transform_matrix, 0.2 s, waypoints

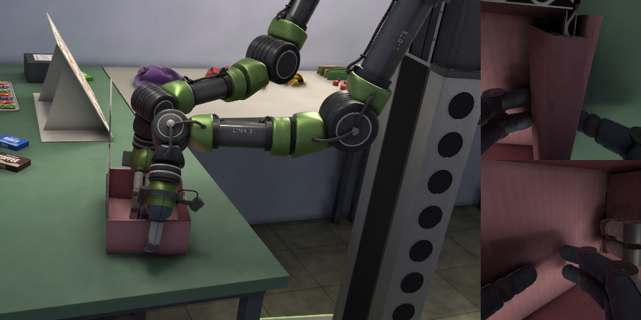R 560 91 23, 11 60 -79, -1 80 60, 21, tips 0 -31 130, 12 8 146, -12 8 146. L 555 212 10, 15 -1 -99, 6 100 0, 23, tips 0 8 128, 12 -33 131, -12 -32 131. Base. Camera 704 1233 650, -27 -88 -38, -96 24 13
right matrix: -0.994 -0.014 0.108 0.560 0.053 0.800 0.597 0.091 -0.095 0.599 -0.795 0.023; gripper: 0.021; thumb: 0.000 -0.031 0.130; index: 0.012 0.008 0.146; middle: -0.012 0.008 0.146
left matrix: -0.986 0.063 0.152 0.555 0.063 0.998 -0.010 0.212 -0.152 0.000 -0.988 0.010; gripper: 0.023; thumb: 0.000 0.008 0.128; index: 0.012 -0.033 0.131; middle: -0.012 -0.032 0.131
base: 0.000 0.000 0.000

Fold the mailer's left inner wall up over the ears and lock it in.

right matrix: -0.995 -0.011 0.102 0.557 0.054 0.793 0.607 0.092 -0.088 0.609 -0.788 0.013; gripper: 0.036; thumb: 0.000 -0.046 0.134; index: 0.012 0.007 0.146; middle: -0.012 0.007 0.146
left matrix: -0.986 0.064 0.152 0.556 0.063 0.998 -0.010 0.214 -0.152 0.000 -0.988 0.010; gripper: 0.000; thumb: 0.000 -0.002 0.121; index: 0.012 -0.019 0.126; middle: -0.012 -0.019 0.127
